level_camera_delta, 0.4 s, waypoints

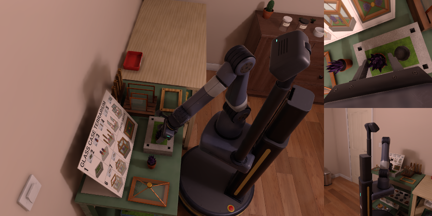R 44 1069 702, -41 91 7, 15 0 99, 58. Base. Camera 1143, 4 77 64, 100 -5 0

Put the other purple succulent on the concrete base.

R504420484500483500514 B500500500
